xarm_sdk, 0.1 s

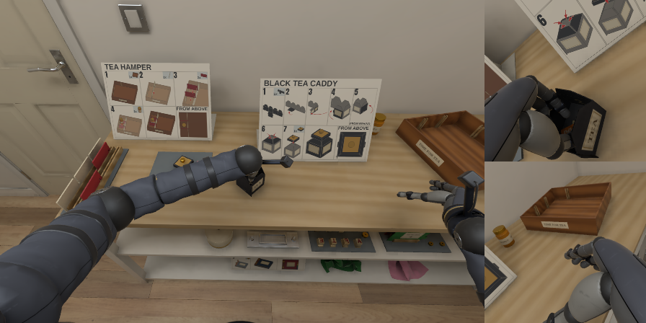R 538 -420 143, 70 32 -64, 42 -91 1, 94, tips 15 -8 124, 21 101 126, 4 101 126, -12 102 121, -28 101 104. L 594 45 53, 0 0 -100, -99 -13 0, 11, tips 15 -29 124, 15 -65 126, 6 -45 63, -10 -42 56, -22 -42 51. Camera 128 10 641, 67 9 -74, 13 -99 0
right.set_servo_cartesian([537.9, -420.3, 143.1, 179.6, -50.2, 25.4])
right.set_gripper_position(833)
right.move_thumb(14.8, -7.8, 124.3)
right.move_index(21.0, 101.5, 125.6)
right.move_middle(3.7, 101.1, 125.5)
right.move_ring(-12.3, 102.0, 121.4)
right.move_little(-27.8, 101.0, 104.1)
left.set_servo_cartesian([593.6, 44.9, 53.2, 180.0, 0.1, -82.7])
left.set_gripper_position(99)
left.move_thumb(15.0, -28.8, 124.2)
left.move_index(15.3, -65.1, 125.5)
left.move_middle(6.4, -44.8, 63.0)
left.move_ring(-9.8, -41.6, 56.1)
left.move_little(-22.2, -41.8, 51.0)

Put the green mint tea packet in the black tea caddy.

right.set_servo_cartesian([537.9, -420.3, 143.0, 179.6, -50.2, 25.4])
right.set_gripper_position(828)
right.move_thumb(14.8, -7.8, 124.6)
right.move_index(20.9, 101.6, 125.7)
right.move_middle(3.7, 101.2, 125.5)
right.move_ring(-12.3, 102.1, 121.4)
right.move_little(-28.0, 100.8, 104.4)
left.set_servo_cartesian([595.7, 45.1, 63.1, 179.9, 0.1, -82.7])
left.set_gripper_position(103)
left.move_thumb(15.2, -28.2, 124.2)
left.move_middle(6.4, -44.9, 63.4)
left.move_ring(-9.9, -41.1, 56.0)
left.move_little(-22.0, -41.9, 51.4)
